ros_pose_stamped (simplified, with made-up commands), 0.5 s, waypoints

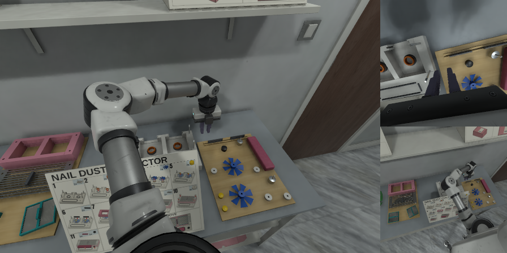R 764 -198 127, -1 0 -100, 0 -100 0, 18. Base. Camera 250 -17 674, 70 -15 -70, -21 -98 0
pose: {position: {x: 0.7643, y: -0.1984, z: 0.1269}, orientation: {x: -1.000, y: 0.002, z: 0.003, w: 0.000}}
gripper: {position: 0.0183}
base: {forward: 0.0000, left: 0.0000, turn_left: 0.000}

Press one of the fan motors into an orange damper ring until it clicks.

pose: {position: {x: 0.7456, y: -0.3820, z: 0.0885}, orientation: {x: -1.000, y: 0.002, z: 0.003, w: -0.001}}
base: {forward: -0.0001, left: 0.0000, turn_left: 0.000}
